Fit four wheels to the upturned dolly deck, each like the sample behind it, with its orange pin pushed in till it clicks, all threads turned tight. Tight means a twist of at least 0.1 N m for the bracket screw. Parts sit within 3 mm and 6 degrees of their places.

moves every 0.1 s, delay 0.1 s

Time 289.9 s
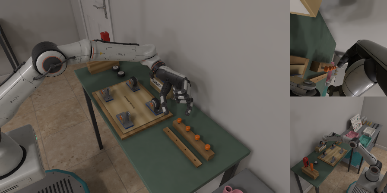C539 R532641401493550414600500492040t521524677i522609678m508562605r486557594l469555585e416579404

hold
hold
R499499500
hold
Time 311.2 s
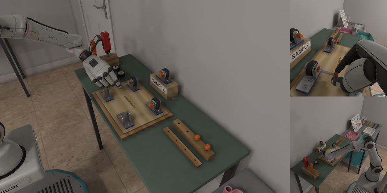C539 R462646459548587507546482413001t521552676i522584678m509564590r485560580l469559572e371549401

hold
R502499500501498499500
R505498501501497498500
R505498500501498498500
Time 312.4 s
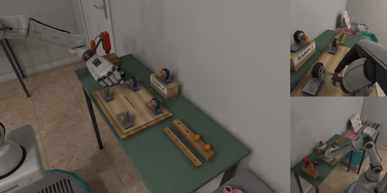C539 R467646462550586510548482414001t521552676i522584678m509564589r486561579l469559572e372549402

R504499501
R508499503
R510499504
R511499505
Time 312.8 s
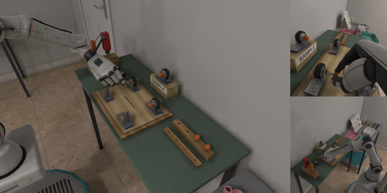C539 R469646463550586510548482414001t521552676i522584678m509564589r486561579l469559572e373550403

R512499506
R512498506
R511499506t506529489
R510499506
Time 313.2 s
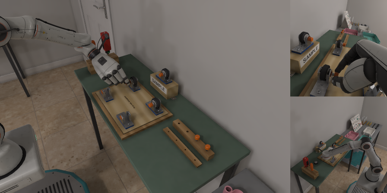C539 R473646465549586509548482414001t520552676i522584678m509564589r486561579l469559572e375552405

R509499505
R508499504
R508499504
Rt506529489
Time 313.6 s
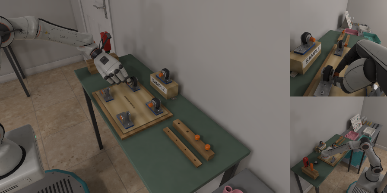C539 R475646467549587509547482414000t518552676i522584678m509564589r486561579l469559572e377553407

hold
hold
R507499504
R508499504
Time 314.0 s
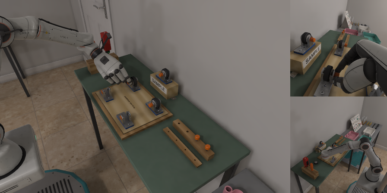C539 R475646467549587509547482414000t518552676i522584678m509564589r486561579l469559572e377554407

hold
hold
R504499502t504515495i503485495
R500498500t501500500i500499500
R500498499t500499500i500501500
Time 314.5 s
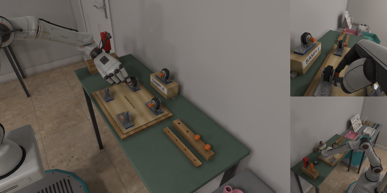C539 R475646467549586509547482414001t518552676i522585678m509564589r486561579l469559572e377554407

Rt500499500i500501500
R500498499t500499500i500501500
R499496499t500498500i500502500
R497492498t502489500i500508500m500499506r500498505l501498504
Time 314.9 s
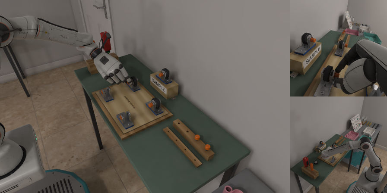C539 R475645467550586510548482414005t517549676i522587678m509564589r486561579l469559572e376553406

R494488496501500501500t503484500i499515499l500498504
R490483494502503502500t503482500i499517499m500498511r500497509l501497508
R487481494503507505500t502484500i500516500m500500506r500499506l500499505
R483485498506513509500i500508500m499500508r500500505l500500504
